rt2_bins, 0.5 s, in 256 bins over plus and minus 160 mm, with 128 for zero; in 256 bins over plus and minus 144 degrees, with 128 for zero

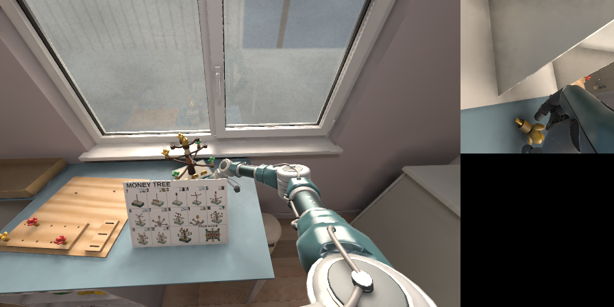R 614 -165 922, 41 17 -90, -26 96 6, 24, tips 15 20 125, 15 74 125, 6 43 74, -10 40 66, -21 39 59. Base. Head -30 40. Camera 128 -47 1616, 66 -38 -64, -50 -87 0

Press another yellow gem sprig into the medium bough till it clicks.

0 130 128 129 128 128 129 229 128 137 128 129 122 128 128 128 128 128 128 128 128 128 128 128 128 128 128 128
